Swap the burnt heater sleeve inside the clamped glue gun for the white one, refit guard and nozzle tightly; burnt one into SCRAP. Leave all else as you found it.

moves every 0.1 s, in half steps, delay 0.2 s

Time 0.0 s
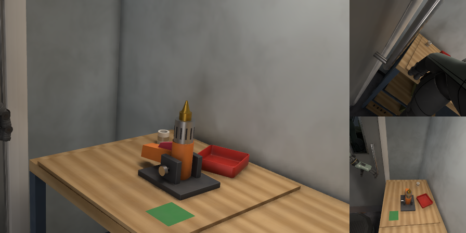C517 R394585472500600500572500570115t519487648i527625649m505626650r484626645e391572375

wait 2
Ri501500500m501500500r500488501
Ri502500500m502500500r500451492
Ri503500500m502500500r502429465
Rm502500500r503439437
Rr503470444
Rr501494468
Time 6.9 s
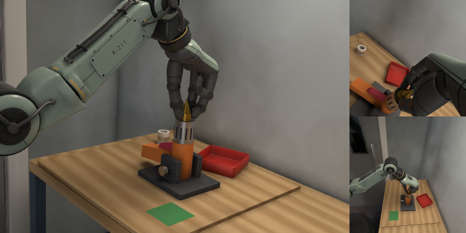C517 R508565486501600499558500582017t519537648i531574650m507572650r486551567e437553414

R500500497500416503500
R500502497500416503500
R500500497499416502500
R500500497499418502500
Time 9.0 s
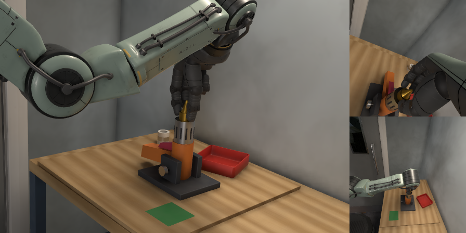C517 R508565486500600500473500596027t519534649i531579651m507579649r486550570e453540417

R499502502498582499500r500499505
R500500500498582499500
R500500500500582497500
R500500500500582497500
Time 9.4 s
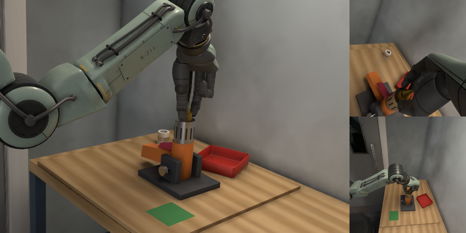C517 R508565486499600500543500590027t520533649i531579650m508579649r486549579e438553414

R499500502498582499500
R500502503498582499500
R500502503498582499500
R499500502497582500500
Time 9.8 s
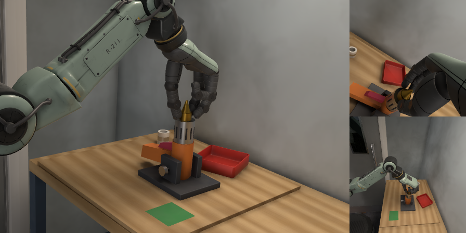C517 R507565486500600501588500548027t520533649i531579650m508579649r486549579e430555418

R499500502497584500500i500498500m500498500r500500501
R500500503497586500500i500495500m500496500
R500500503497582500500
R499498502496552499500i500495500m500496500
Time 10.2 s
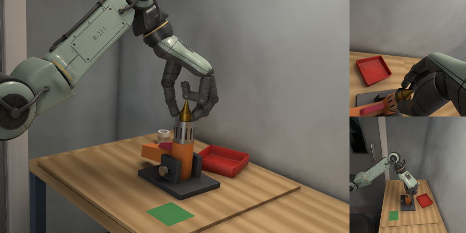C517 R508565486500600501600500494027t520533649i531579650m508579649r486549579e429551426

R500498500496520499500i500495500m500496500
Ri500498500m500501500
R498500499t501511497i499496498m500497498r500500499
Rt502522494i498492497m500492496r500500496
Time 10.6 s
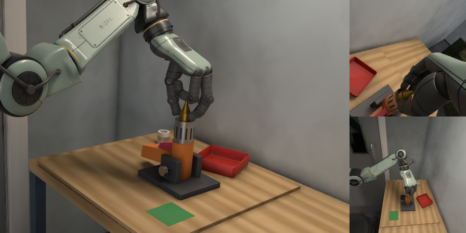C517 R508565486501600500589499455022t520533649i531573650m508574650r486549580e432545434

R497500500500494500500t501520494
R500500500502466501500r500500496
R501500498502434501500t502519494i498490496m499491496r500500497
R501500498500420500500t502521493i498489496r500500497
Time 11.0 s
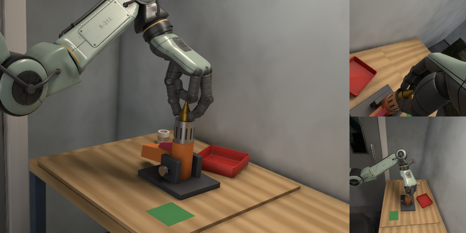C517 R507566486501600500590499456019t520536648i531573650m508574649r486549577e431545434

R501500498500416500500t502524492i498488496m499489496r500501497
R501500498500416500500t501527490i498486495m500489495r500501497
R501500498502418501500t500528490m500488495r500501497
R501500498502418501500r500501497
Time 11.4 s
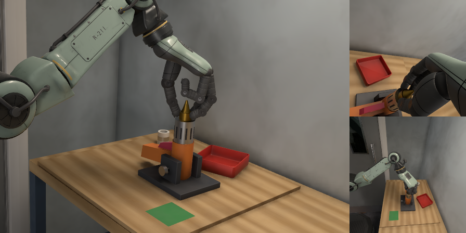C517 R507566486500600499599500511017t521537648i531573649m507573648r486549573e429553423

R503500500502418501500t500527490r500501497
R503500500502420501500
R503500500502418501500
R503500500502416501500
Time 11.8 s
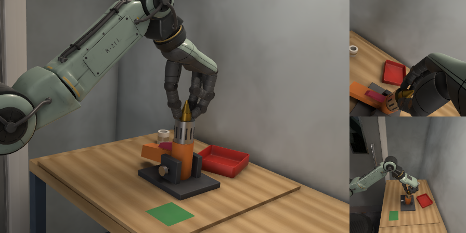C517 R507565486500600499568500573017t521537648i531572649m507573649r486551569e435554414

R503500500500416503500
R504500501500416503500
R503500502500416503500
R502500501499418502500t498527490r500501499
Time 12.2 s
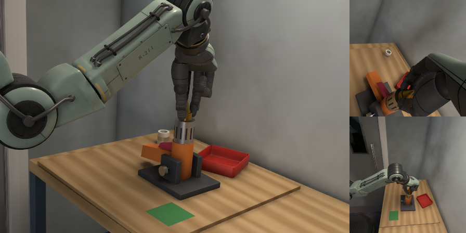C517 R507565486501600500512500599016t522537648i531572649m507573649r486551568e446547414

R503500502500420500500
R502498501500434503500t499515496i498492498m500493498
R502498501500464503500t500501500i500499500m500499500r500499501
R502500501499486502500t500499500i500501500m500501500
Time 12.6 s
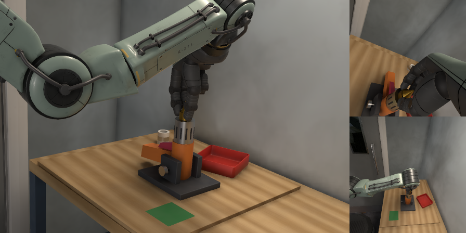C517 R507565486501600500458500591016t522537648i531572649m508573649r486552568e456537418

R502500501
Rt499500499i500500499m500501499
Rt500499500i500501500m500501500
Rt500498500i500502500m500503500
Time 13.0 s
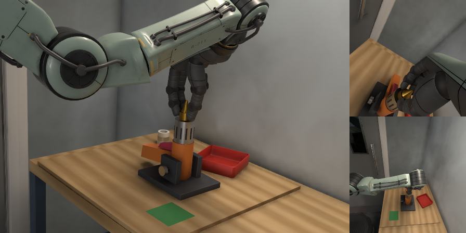C517 R508565486500600500443500582020t522535648i532574650m507574649r486551568e459532421

R500500500500516500500
R500500500500546500500t500499500
R498500499500568500500t500501500
R498500499500578500500t500501500m500499500
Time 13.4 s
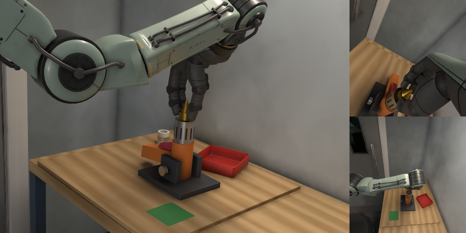C517 R508565486500600500458500591025t522533648i532577650m508577649r486551568e456536419

R498500499500582500500
R497500500498582499500i500499500
R499500502500582497500t499500500i499501500m500501500r500499504
R499500502500582497500t498500500i499502500m500502501r500499506
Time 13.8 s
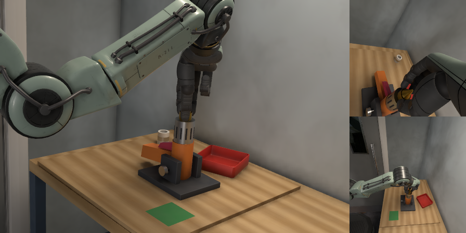C517 R508565486499600500510500600023t522534648i532576650m507576649r486551568e448546414

R500500500498582499500r500499506
R499502502498582499500r500499504
R499502502498582499500
R499502502498580499500
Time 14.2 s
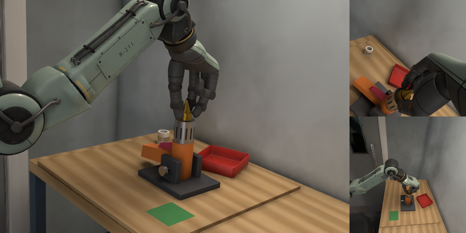C517 R508565486500600500567500575026t520533648i531578650m508578650r486549574e436554414

R499500502498582499500r500500502
R500500503498584499500
R500500503497584500500t500499500i500499500m501499500r500500504
R500500503497586500500i500496500m501495500
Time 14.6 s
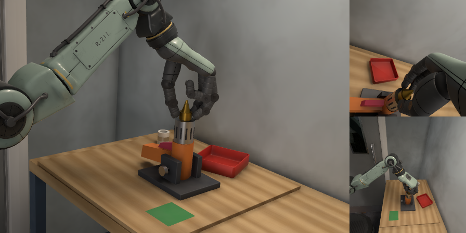C517 R507565486500600501598500521026t520533648i531578650m507578650r486549577e430554420

R500500500497584500500
R500500500496560499500i500496500m500495500
Ri500496500m500501500
R497500500499478502500i500496500
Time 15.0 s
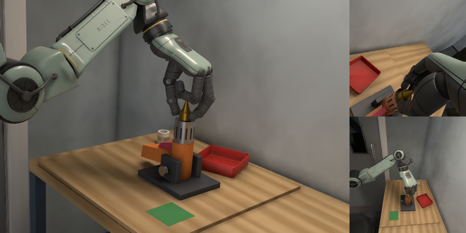C517 R508565486500600501590500457023t520532648i531574650m509574650r486549580e431546433

R497500500499440502500i500498500
R498500499500420500500t500504499m500495499r500500499
R500500497500416500500t500509498i499497498m499493498r500500496
R498500499500414500500t501512497i499495498m499491497
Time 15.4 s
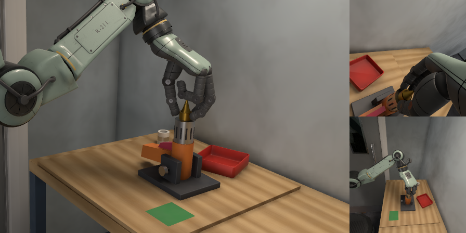C517 R508565486500600500600500491022t520533648i531573650m508576650r486549580e430551427

R500500500502416501500i499494498r500500496
R500500500502418501500t500510498r500500497
R498500499502418501500r500500497
R500500500502418501500r500501497
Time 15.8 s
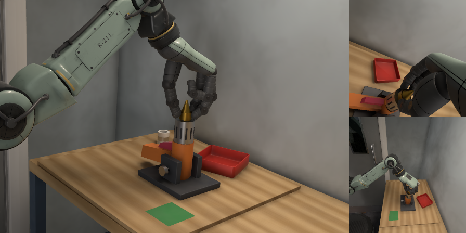C517 R508565486500600499589500545019t521535648i531572650m508573650r486549575e430554419

R500500500502418501500r500501497
R501500498502416501500
R501500498500414503500r500501497
R501500498500414503500
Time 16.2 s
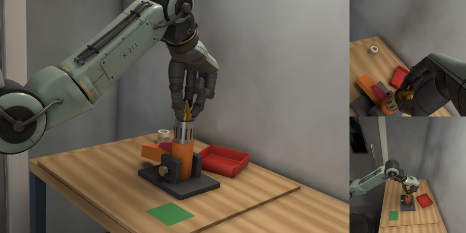C517 R507565486501600500546500589019t521535648i531572650m508573650r486550572e437553414

R501500498502416501500t499510498r500501497
R501500498502418501500
R501500498499420502500
R503500500499430502500t499507498i499497499m500496498
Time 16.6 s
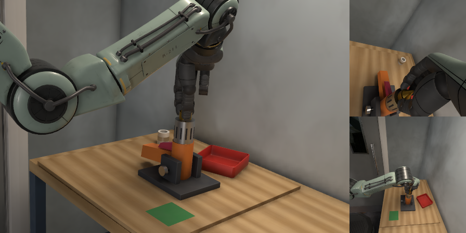C517 R507565486501600500483500599018t521535648i531572650m508573650r486551569e449545415

R503500500500456503500t500501500i500499500m500499500r500500501
R503500500500482503500t500499500i500501500m500501500
R501500498500494500500
R500500500t499499500m500501500
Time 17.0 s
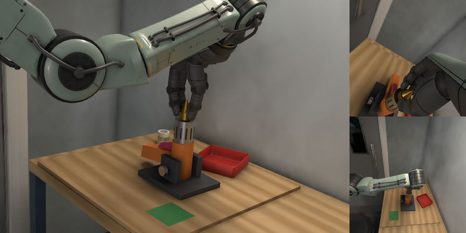C517 R508565486500600500445500583020t521535648i531573650m508574650r486551568e458533420

R500500500t499499500i500500499m500501500
Rt499498500i500501500m500502500
R500500500500510500500
R500500500500540500500i499501500
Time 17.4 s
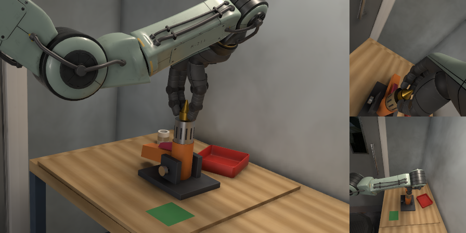C517 R508565486500600500443500582023t521533649i531575650m508575650r486551569e459532421

R498500499500568500500t500501500
R498500499500580500500t500502500
R498500499500582500500i500499500
R500500500500584500500
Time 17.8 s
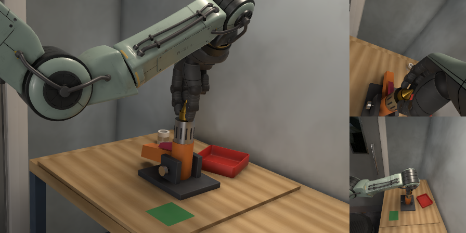C517 R508565486500600500476500597025t520532648i531576650m508577650r486551569e454540417

R499500502500584500500
R499500502500582500500
R499500502498580499500
R499502502498580499500
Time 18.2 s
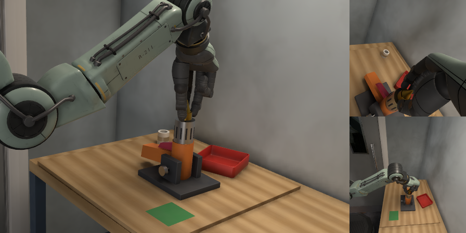C517 R508565486499600500539500592024t520533649i531576650m508577650r486551569e442551413

R500502500498582499500
R500502500498582499500
R499500502498582499500
R500500503497584500500
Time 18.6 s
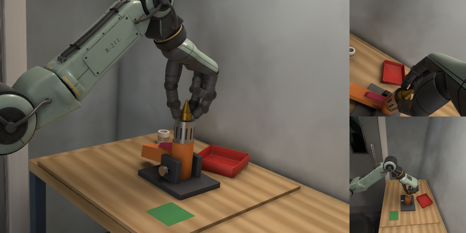C517 R508565486499600501586500552024t520533649i531576650m508577650r486551569e432555416

R500500503497584500500t499501500i500499500m500498500r500497511
R499500502496584499500t499500500i500499500m500495500
R499500502496586499500i500501500m500495500
R499500502497564500500t500501500i500499500m500499500
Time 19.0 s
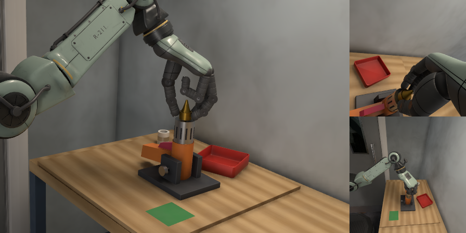C517 R508565486500600501600500491023t520533649i531575650m508576650r486549574e430552425

R499500502497528500500t500506499i500498499m500498498r500501500
R499500502497482500500t501511498i499495499m500495497r500500497
R497500500499442502500t501513497i499494499m500494497r500500496
R498500499500422500500t501508498i499497499m500495498
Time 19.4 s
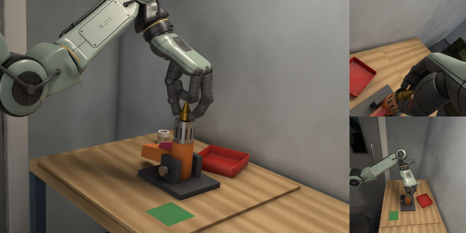C517 R508565486500600500590500457021t519535649i531574649m508575650r486548579e431545434

R501500498500416500500t500508498i499496499m500494498r500500496
R501500498502414501500t500509497m500493497
R500500500502416501500t499510497i500495498r500500497
R500500500502418501500r500501497
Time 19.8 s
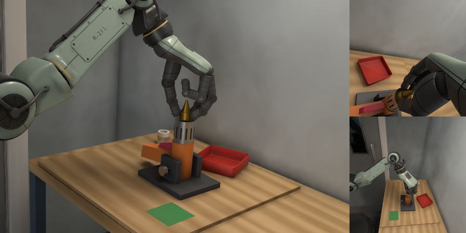C517 R507565486500600499599500514019t521536648i530573649m508574650r486548574e429552424

R501500498502420501500t499511497i500496499m500494498r500501497
R501500498502420501500r500501497
R500500500502418501500
R503500500502416501500r500501498
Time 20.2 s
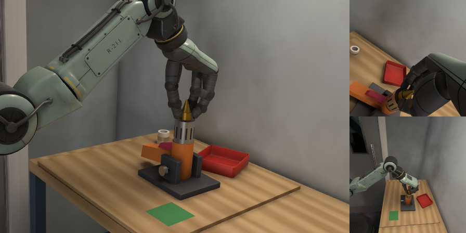C517 R507565486500600500567500575018t520536648i531573649m508574650r486549570e435554415

R503500500500416503500
R503500500499416502500
R503500500499414502500r500502499
R503500500500416503500
